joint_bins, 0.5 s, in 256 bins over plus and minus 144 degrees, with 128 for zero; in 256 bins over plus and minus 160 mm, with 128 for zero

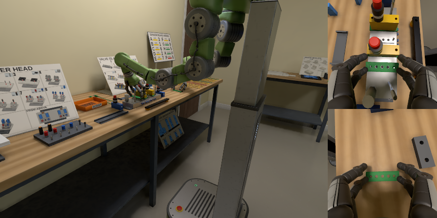R joints 40 21 39 35 152 141 99, 507 -412 25, 7 49 -87, 99 -14 0, 67, tips 18 -42 147, 18 42 147, -18 44 147, -18 -43 147. L joints -1 -2 58 52 163 132 143, 538 63 73, 1 -50 -87, -100 -2 0, 68, tips 18 42 146, 18 -42 147, -18 -44 147, -18 43 147. Torso joints 728. Base. Camera -240 965 397, 50 -80 -34, -84 -55 4

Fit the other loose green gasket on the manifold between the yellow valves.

127 124 141 125 119 141 121 137 128 128 128 128 128 128 128 127 128 128 128 128 128 128 127 128 129 127 128 137 128 128 128 128 128 128 128 128 128 128 128 128 128 128 128 128
